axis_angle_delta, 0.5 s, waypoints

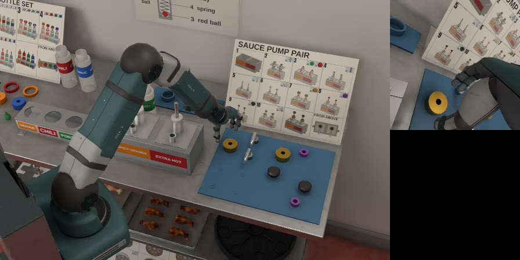R 627 114 90, 0 0 -100, 99 17 0, 64, tips 15 7 125, 21 86 126, 4 86 126. Base. Camera -166 -826 1350, 41 57 -71, 80 -61 -3

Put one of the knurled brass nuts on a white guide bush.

position: 2.1 0.0 -3.4; rotation: 0.12 -0.98 -0.16 0.4; gripper: 6.4; thumb: 0.0 0.0 0.0; index: 0.0 0.0 0.0; middle: 0.0 0.0 0.0
base: 0.0 0.0 0.0
